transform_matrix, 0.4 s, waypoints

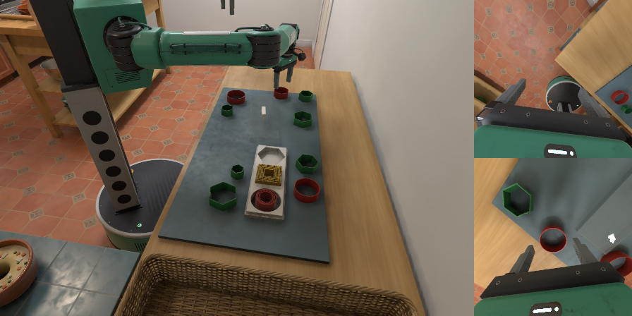R 676 -176 880, 0 -1 -100, -92 -38 1, 80. L 602 294 1080, 0 0 -100, 0 -100 0, 110. Base. Camera 42 -1161 1448, 29 69 -66, 92 -39 0
right matrix: 0.381 -0.925 -0.003 0.676 -0.925 -0.381 -0.010 -0.176 0.008 0.007 -1.000 0.880; gripper: 0.080
left matrix: 1.000 0.000 -0.002 0.602 0.000 -1.000 -0.001 0.294 -0.002 0.001 -1.000 1.080; gripper: 0.110
base: 0.000 0.000 0.000

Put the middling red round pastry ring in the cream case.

right matrix: 0.381 -0.925 0.000 0.675 -0.925 -0.381 -0.003 -0.176 0.002 0.001 -1.000 0.844
